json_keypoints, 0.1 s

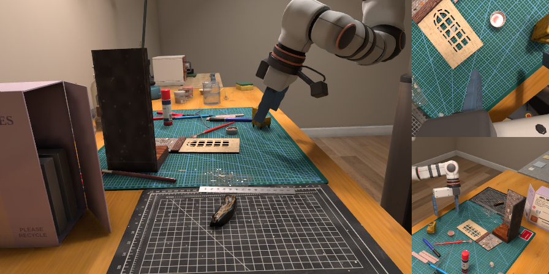R 318 -286 72, 7 -40 -92, -96 -29 5, 96. Camera 826 76 228, -65 -69 -31, -72 69 -4
{"arm": {"points": [309.6, -238.6, 181.6, 373.8, -269.5, 69.0, 262.8, -302.7, 74.5]}}

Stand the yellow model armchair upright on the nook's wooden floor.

{"arm": {"points": [296.2, -241.4, 177.2, 355.7, -287.7, 67.3, 241.0, -303.8, 73.3]}}
